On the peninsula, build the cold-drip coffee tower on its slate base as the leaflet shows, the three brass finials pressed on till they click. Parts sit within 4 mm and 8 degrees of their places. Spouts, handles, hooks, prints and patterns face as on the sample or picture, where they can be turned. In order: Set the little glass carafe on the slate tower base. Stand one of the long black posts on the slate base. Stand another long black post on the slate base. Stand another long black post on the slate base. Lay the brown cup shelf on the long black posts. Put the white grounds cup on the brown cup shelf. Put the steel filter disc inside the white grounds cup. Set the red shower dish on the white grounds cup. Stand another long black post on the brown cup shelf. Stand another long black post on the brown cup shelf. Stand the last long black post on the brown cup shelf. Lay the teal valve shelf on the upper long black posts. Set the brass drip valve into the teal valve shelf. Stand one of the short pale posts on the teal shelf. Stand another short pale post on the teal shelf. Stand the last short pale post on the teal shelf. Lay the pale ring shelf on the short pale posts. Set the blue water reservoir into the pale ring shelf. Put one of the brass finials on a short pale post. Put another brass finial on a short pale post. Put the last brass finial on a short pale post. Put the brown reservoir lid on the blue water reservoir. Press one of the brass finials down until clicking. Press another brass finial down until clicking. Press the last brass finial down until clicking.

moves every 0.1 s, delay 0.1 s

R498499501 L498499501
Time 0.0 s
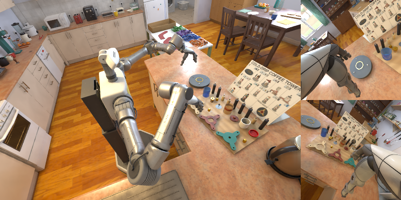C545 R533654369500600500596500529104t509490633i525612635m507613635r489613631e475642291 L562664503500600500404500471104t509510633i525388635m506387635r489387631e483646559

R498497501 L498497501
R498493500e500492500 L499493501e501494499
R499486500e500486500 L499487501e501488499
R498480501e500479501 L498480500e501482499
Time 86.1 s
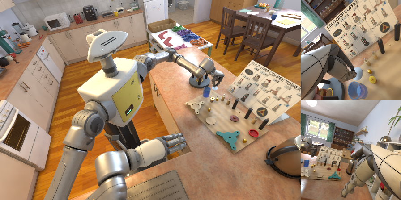C545 R501631311545577546585448504104t509490633i525612635m507613635r489613631e392646246 L608691460500600499404500471002t516464634i517441636m507452570r489455562e523648517

L490479549501495500500
L490479549501495500500t500492498
L490480549501495500500t500492498
L489481549501495501500t500493498
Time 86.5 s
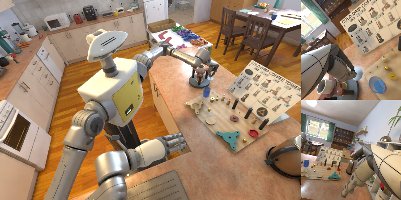C545 R501631311545577546585448504104t509490633i525612635m507613635r489613631e392646246 L604683481500600499406499465002t516464634i517441636m507452570r489454562e511637527

L489481549501495501500t500492498
L490482549500495500500t500492498
L490487549500495500500t500492498
L490493547501495500500t500492498e479499506
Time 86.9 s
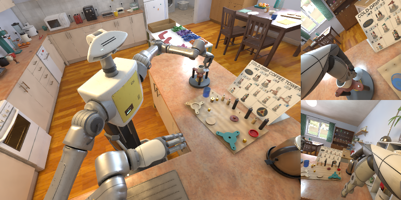C545 R501631311545577546585448504104t509490633i525612635m507613635r489613631e392646246 L600675502499600499409499458002t516464634i517441636m507452570r489454562e499635532

L491499542501496500500t500492498
L492504534501497500500t500492498
L494506524501498500500t500492498
L496505516t500492498
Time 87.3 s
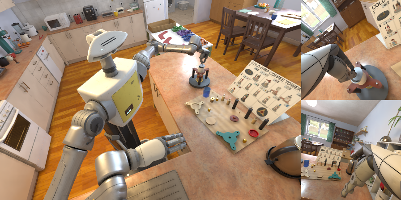C545 R501631311545577546585448504104t509490633i525612635m507613635r489613631e392646246 L597675519499600499411499454002t516464634i517441636m507452570r489454562e490636533

L497502507t500492498
L498500502t500492498
Lt500492498
Lt500492498
Lt500492498
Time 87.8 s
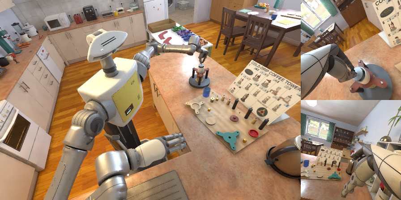C545 R501631311545577545585448504104t509490633i525612635m507613635r489613631e392646246 L597677522499600500412499453002t516464634i517441636m507452570r489454562e489637534

L498501498500500498500t500492497
L498503497501500496500t500492497
L498504498t500493498
L498504499500500499500t499493498
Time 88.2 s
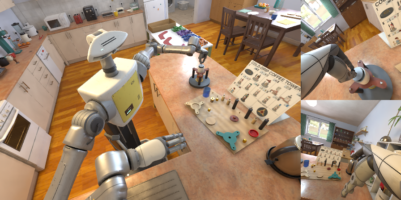C545 R501631311545577545585448504104t509490633i525612635m507613635r489613631e392646246 L597678521502600500412502453002t516464634i517441636m507452570r489454562e487639533

L499505500t499493498
L499506500t499492498
L499508500t499492498
L498512499t499492498
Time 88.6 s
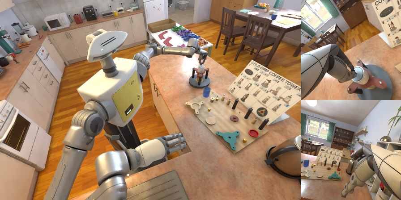C545 R501631311545577545585448504104t509490633i525612635m507613635r489613631e392646246 L597680521502600500412502453002t516464634i517441636m507452570r489454562e487640533

L498514500t499492498
L498513500t499492498
L499510500t499492498
L499507500t499492498
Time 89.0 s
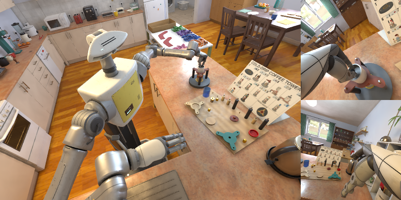C545 R501631311545577545585448504104t509490633i525612635m507613635r489613631e392646246 L596686521502600500412502453002t516464634i517441636m507452570r489454562e486643532

L498504500t499492498
L498502499t499492498
Lt499492498
L499499500t499492498
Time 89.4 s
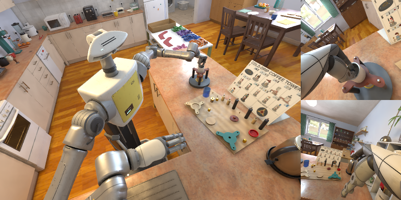C545 R501631311545577545585448504104t509490633i525612635m507613635r489613631e392646246 L596689521502600500412502453002t516464634i517441636m507452570r489454562e486645532

Lt499492498
Lt499492498
Lt499494498i501506498
Lt500498499i500502499
Lt500501500i500499500
hold
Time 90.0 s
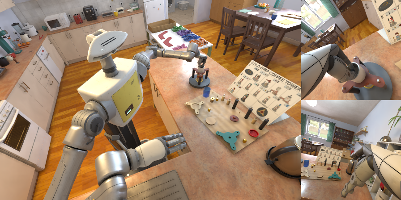C545 R501631311545577545585448504104t509490633i525612635m507613635r489613631e392646246 L597689521502600500412502453003t516465634i517440636m507452570r489454562e486645532

Lt500501500i500499500
Lt500501500i500499500
Lt500503500i500497500
Lt499504500i499495500
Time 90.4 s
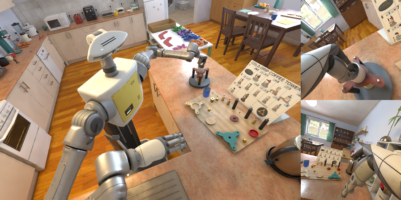C545 R501631311545577545585448504104t509490633i525612635m507613635r489613631e392646246 L597689521502600500412502453004t516466634i517439636m507452570r489454562e486645532

Lt499505500i499494500
hold
Lt499506501i499493501
Lt499507501
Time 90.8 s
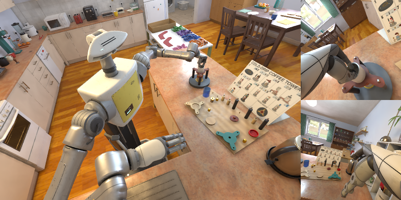C545 R501631311545577545585448504104t509490633i525612635m507613635r489613631e392646246 L596689521502600500412502453005t516466633i517439635m507452570r489454562e486645532

Li499492502
L499499500t498508501i498491502
L499497500t498509501
L499494500i498491502
L498490500t498509501i498491502
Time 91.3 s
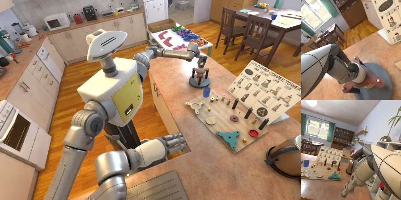C545 R501631311545577546585448504104t509490633i525612635m507613635r489613631e392646246 L597688521502600500412502453008t516468634i517437635m507452570r489454562e486644532

L498485500t500499501i499495501m500501510r500503509
L499482499t500498500i500500499e502488503
L499483500t500494499i501505498m500501505r500501505
L498487500t500494499i501507498m500500497r500499497
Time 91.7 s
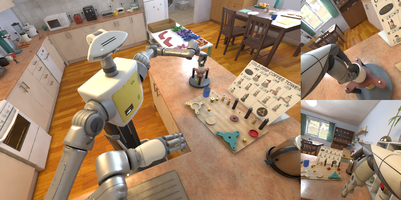C545 R501631311545577545585448504104t509490633i525612635m507613635r489613631e392646246 L597683521503600500412502453008t516467634i517434636m507453578r489457569e487642533

Lt500495499m500500496r500500497
L499497499t499503501i499495501m500500503r500501503
Lt499503501i499493502m500501504
hold
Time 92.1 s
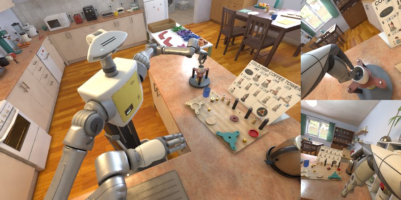C545 R501631311545577546585448504104t509490633i525612635m507613635r489613631e392646246 L596680521502600500412502453000t516463633i518440634m507453576r489457568e487640533

L499499500m499500502
Lt499505502i500493502m499499504
Lt497516503i501480503m499498521
Lt495532501i503467501m498477544
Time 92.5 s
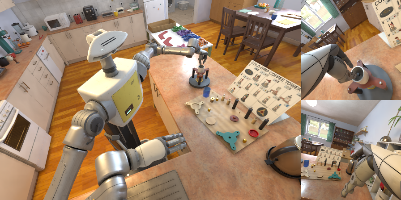C545 R501631311545577545585448504104t509490633i525612635m507613635r489613631e392646246 L597680521502600500412502453007t516466635i517432636m506453581r489457571e487640533

Lt494536498i507465498m498442549
Li506475497m501445532
Lt498514497i506487497
Lt499507498i503494499m502483500
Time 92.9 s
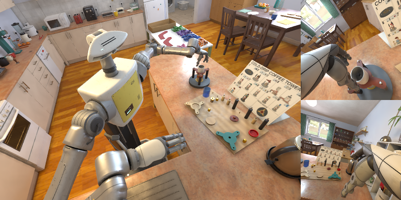C545 R501631311545577545585448504104t509490633i525612635m507613635r489613631e392646246 L597680521502600500412502453088t510503635i523393636m505406635r489457571e487640533

Lm501489500
hold
L499498499t501496500i500501500m500503500
L500495495t501493501i500506501m500509500
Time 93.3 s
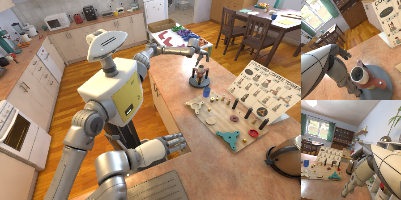C545 R501631311545577545585448504104t509490633i525612635m507613635r489613631e392646246 L597680521502600500412502453104t509510633i526388635m507388635r489457571e487640533

L502492489t501493501i500507501m500511500
L505492478500501500500t501495500i500505500m500504500
L509493468500503500500t501496500i500504500m500503500
L513496459500505500500t501496500i500503500
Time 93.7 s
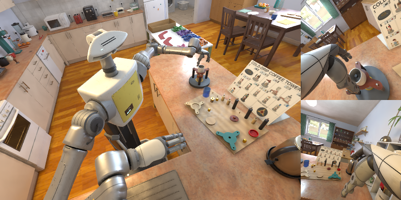C545 R501631311545577545585448504104t509490633i525612635m507613635r489613631e392646246 L598678516502600500411502454090t510503634i525395636m507398635r489457571e490639533

L515498452500506500500i500501500m500503500
L515502448500506500500t500493501i500503500m500504500r500499497e533491492
L515504447500507500500t500499500i500502500m500499500r500499500
L516505448499507500500t500501500m500499500r500500501
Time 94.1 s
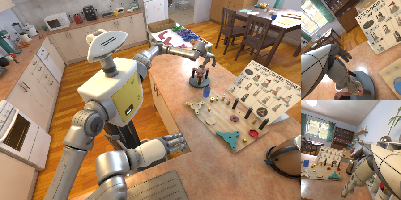C545 R501631311545577545585448504104t509490633i525612635m507613635r489613631e392646246 L605678497502600501408502461083t511498634i525398636m507400635r489457571e502636530

L516505447499507500500m500498500
L516506447499507500500
L516506447499507500500
L516506447499507500500
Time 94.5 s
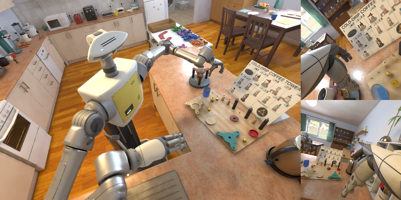C545 R501631311545577545585448504104t509490633i525612635m507613635r489613631e392646246 L612680474502600501405502470083t511499634i525399636m507399635r489457572e517635524

L516506447499507500500
L516506447499507500500
L516506447499507500500
L516506447499507500500
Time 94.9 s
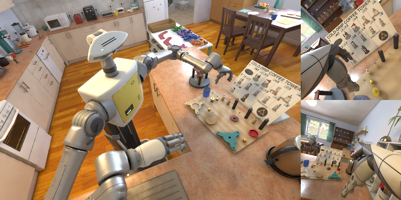C545 R501631311545577545585448504104t509490633i525612635m507613635r489613631e392646246 L619683452501600501402501479083t511499634i525399636m507399635r489457572e532643512

L516506447500507500500
L515506447500507499500
L515507447499507499500
L516506448499507500500
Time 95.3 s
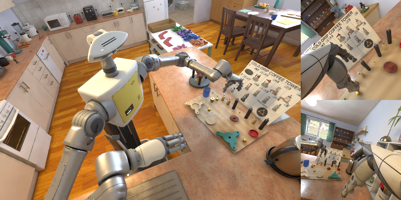C545 R501631311545577545585448504104t509490633i525612635m507613635r489613631e392646246 L626687429501600501401501490083t511499634i525399636m507399635r489457572e545652495

L516506449499507500500
L516506449500507499500
L516507448500507499500
L516506448499506500500e517502454
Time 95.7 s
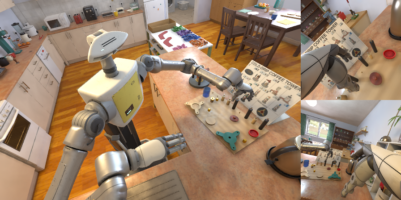C545 R501631311545577545585448504104t509490633i525612635m507613635r489613631e392646246 L634690407500600501400500500083t511499634i525399636m507399635r489457572e555656477

L516507449499506500500e516499454
L516508451499506499500
L515510453499506499500
L512514461499505499500
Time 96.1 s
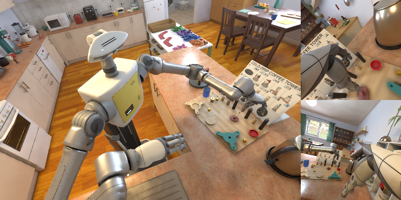C545 R501631311545577545585448504104t509490633i525612635m507613635r489613631e392646246 L641693384499600501400499509083t511499634i525399636m507399635r489457572e562656457

L509522471499504499500
L506533481
L504542487
L503544493
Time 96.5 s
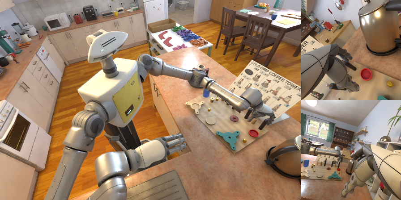C545 R501631310545577546585448504104t509490633i525612635m507613635r489613631e392646246 L645702370500600500401500515083t511499634i525399636m507399635r489457572e562659443

L502540497
L501529499
L499520500500500500500
L499509502
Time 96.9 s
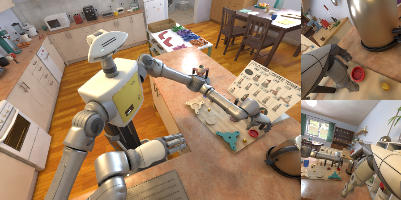C545 R501631310545577546585448504104t509490633i525612635m507613635r489613631e392646246 L646718366500600500401500515083t511499634i525399636m507399635r489457572e559664436

L499503502
hold
hold
hold
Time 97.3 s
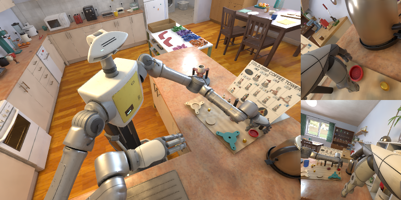C545 R501631311545577546585448504104t509490633i525612635m507613635r489613631e392646246 L646721367500600500401500515083t511499634i525399636m507399635r489457572e559665435

hold
L499499502
L499499503
hold
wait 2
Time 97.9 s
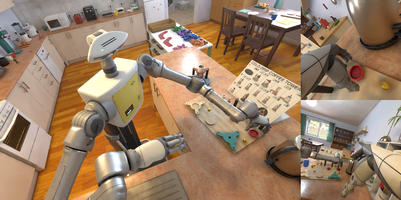C545 R501631311545577546585448504104t509490633i525612635m507613635r489613631e392646246 L646721367500600500401500515083t511499634i525399636m507399635r489457572e559665435

L499505501t500498500i500502500m500503500
L499511500t501495500i500506500m500507500e498501493
L498514501t501491500i500509500m500510500e498502494
L498512501t502490500i500510500m500511500e498502494
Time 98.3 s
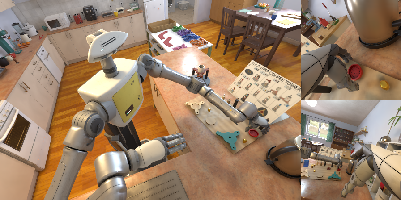C545 R501631311545577546585448504104t509490633i525612635m507613635r489613631e392646246 L646724367500600500401500515076t511496634i525403636m507404635r489457572e558666434

L499510502t502490500i500511500m500511500
L499506501t502490500i500511500m500511500
L499502501t501491500i500504500m500505500
Lt500497500i500504500m500504500
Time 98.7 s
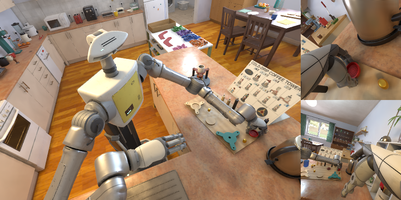C545 R501631311545577546585448504104t509490633i525612635m507613635r489613631e392646246 L646728367500600500401500515051t513484634i525417636m507417636r489457572e558667433

Lm500502499r500500499
Lt500492499i500506499m500506498r500500497
Lt501484497i499508498m500508497
Lt501483497m500508498r500500497
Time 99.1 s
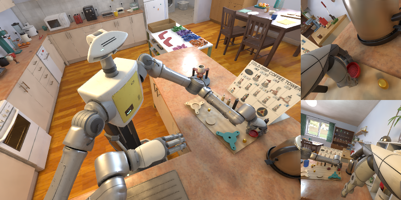C545 R501631311545577546585448504104t509490633i525612635m507613635r489613631e392646246 L646728367500600500401500515049t513484634i526418636m507418635r489457570e558667433

Lt501482497i499509499m500510498r500500497
Lt501482497r500500497
L499498501t501483497r500500497
L499492501t501482497r500499497
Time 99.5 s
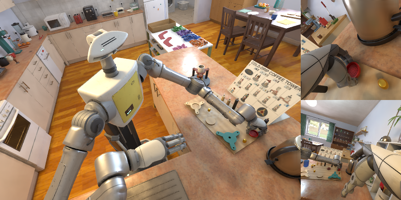C545 R501631311545577546585448504104t509490633i525612635m507613635r489613631e392646246 L646728367500600500401500515048t513483634i526419636m507418635r489457566e558667433

L499484502t501482497r500499497
L498473505t501482497r500499497
L497465509t501482497r500499497
L494460516t501482497
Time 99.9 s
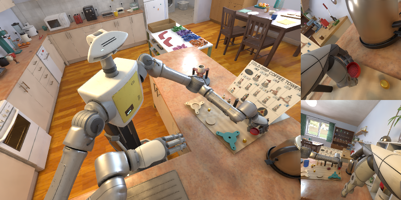C545 R501631310545577546585448504104t509490633i525612635m507613635r489613631e392646246 L646720368500600500401500515048t513483634i526419636m507419635r489455562e559665436

L492460524500499500500t501482497r500499499
L489463535500498500500t501482497r500498499e503489538
L485468543500497501500t501482497e499490544
L484471549500496501500t501482497e496490546
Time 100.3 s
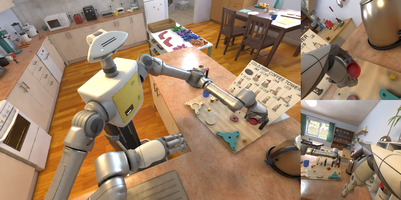C545 R501631310545577546585448504104t509490633i525612635m507613635r489613631e392646246 L642704379501600500401501513048t513483634i526419636m507419635r489454560e560662450

L483474551500496501500t501482497
L482479553500496501500t501482497
L482484554500495501500t501482497
L482488555500495502500t501482497
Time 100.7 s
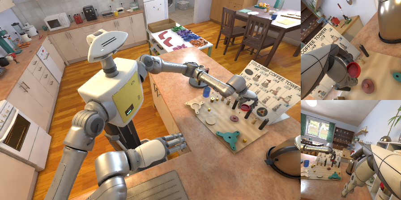C545 R501631311545577546585448504104t509490633i525612635m507613635r489613631e392646246 L635694400501600500400501508048t513483634i526419636m507419635r489453560e556658471

L482490556500496502500t501482497
L481492557501496501500t501482497
L481492557501495501500t501482497e476482545
L481492556500495501500t501482497e475478543
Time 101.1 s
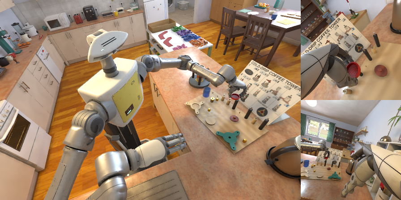C545 R501631311545577546585448504104t509490633i525612635m507613635r489613631e392646246 L628690423500600500400500501048t513483634i526419636m507419635r489453560e548654491

L481491556500496501500t501482497
L481491555500496501500t501482497
L481491555500495501500t501482497
L481491555501495501500t501482497
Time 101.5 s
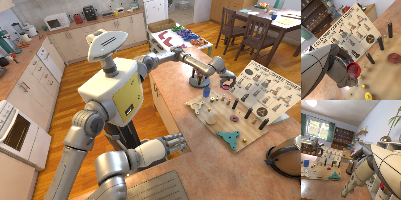C545 R501631311545577546585448504104t509490633i525612635m507613635r489613631e392646246 L620687447500600499400499495048t513483634i526419636m507419635r489453560e535644509

L481491555501496500500t501482497
L481491555500496500500t501482497
L481491554500495501500t501482497
L481491554501495501500t501482497
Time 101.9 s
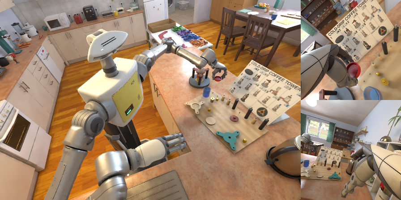C545 R501631311545577546585448504104t509490633i525612635m507613635r489613631e392646246 L613683470499600499401499488048t513483634i526419636m507419635r489453560e520630523

L481491554501496501500t501482497
L480492554501496501500t501482497
L480492555501495500500t501482497
L481494555501495500500t501482497
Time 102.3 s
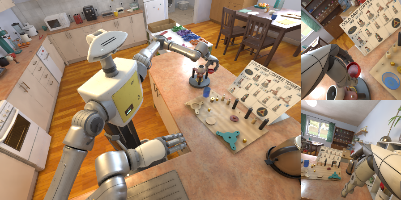C545 R501631311545577546585448504104t509490633i525612635m507613635r489613631e392646246 L605680493499600499402499482048t513483634i526419636m507419635r489453560e504625531

L481497554501495501500t501482497
L483502548501496501500t501482497
L486505540501497500500t501482497
L490507528t501482497
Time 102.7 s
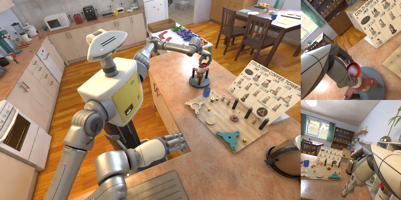C545 R501631311545577546585448504104t509490633i525612635m507613635r489613631e392646246 L598679514498600500403498476048t513483634i526419636m507419635r489453560e490629535

L493506518t501482497
L495503508t501482497m500509498
Lt501482497
Lt501482497
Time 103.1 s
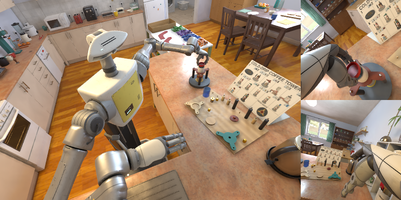C545 R501631311545577545585448504104t509490633i525612635m507613635r489613631e392646246 L596682521499600500403499476048t513483634i526419636m507418635r489453560e485631535

Lt501482497
L499499500t501482497
Lt501482497
L499500499t501482497
L499501498500500499500t501482497
L499503497t501482497
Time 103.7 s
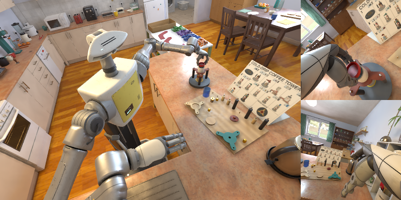C545 R501631311545577545585448504104t509490633i525612635m507613635r489613631e392646246 L596682521499600500403499476048t513483634i526419636m507418635r489453560e485631535

L499505498t501482497
L498505500t501482497
L498505501t501482497
L498505500t501482497
